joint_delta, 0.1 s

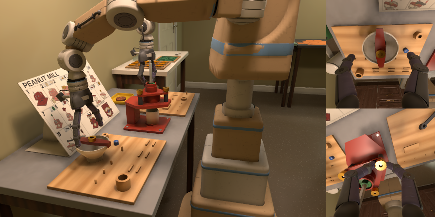R joints 103 -6 -111 79 -70 16 -71, 392 -42 183, 0 0 -100, -39 -92 0, 20, tips 0 -18 146, 0 19 147. L joints 94 17 -131 50 -64 31 -144, 480 325 112, -11 0 -99, -1 -100 0, 126, tips 0 72 146, 0 -72 147. Torso joints 523. Base. Camera 64 969 478, 23 -90 -37, -97 -24 -2

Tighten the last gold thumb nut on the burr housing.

R487505522495476483774485t500514494i500479492 L501500500501499500500500t500499500i500500500 B500500500
